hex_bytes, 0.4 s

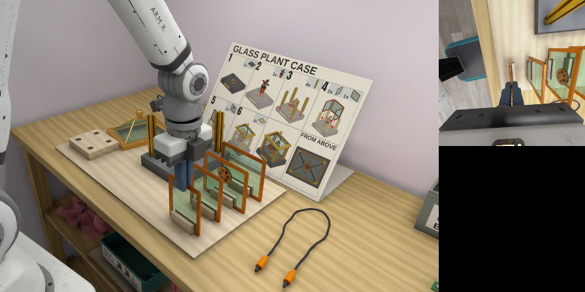R -53 439 606, 0 100 0, 69 0 73, 3. Camera 563, 2 50 87, 100 -4 0

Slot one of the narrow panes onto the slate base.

7FF8055498047FF838FFE
